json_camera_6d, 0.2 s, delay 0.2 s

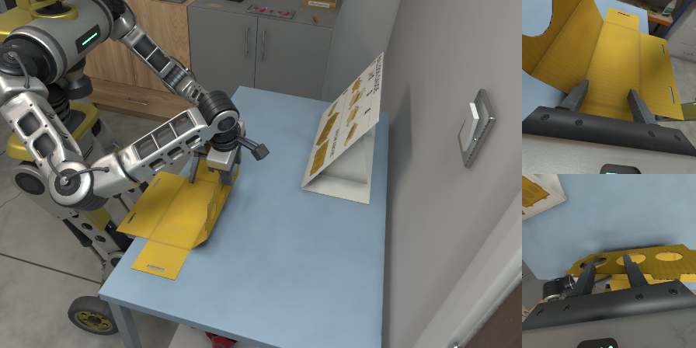R -66 -9 886, 5 51 86, -28 84 -47, 50. L -153 21 1068, -22 95 -22, -97 -20 14, 70. Base. Camera 1537, 6 -76 -65
{"right": {"position": [-0.066, -0.009, 0.886], "rotation": [0.958, 0.216, -0.188, -0.281, 0.835, -0.473], "gripper": 0.050}, "left": {"position": [-0.153, 0.021, 1.068], "rotation": [-0.094, -0.245, -0.965, -0.970, -0.196, 0.145], "gripper": 0.070}, "base": [0.000, 0.000, 0.000]}

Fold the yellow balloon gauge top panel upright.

{"right": {"position": [-0.121, -0.022, 0.905], "rotation": [0.975, 0.155, -0.161, -0.215, 0.850, -0.482], "gripper": 0.050}, "left": {"position": [-0.156, 0.031, 1.079], "rotation": [-0.100, -0.212, -0.972, -0.969, -0.200, 0.143], "gripper": 0.070}, "base": [0.000, 0.000, 0.000]}
